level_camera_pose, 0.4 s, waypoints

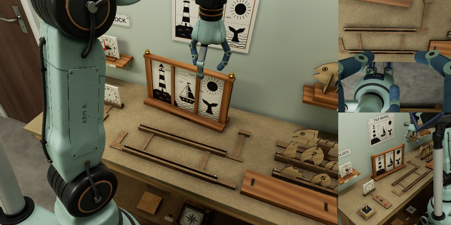R 103 394 644, 0 100 1, 60 1 -80, 69, tips 0 -42 147, 36 21 147, -37 21 146. Base. Camera 754, -1 66 75, 100 1 0
R526599411500600501560501420069t500500500i500500500m500500500 B500500500

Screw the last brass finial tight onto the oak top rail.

done
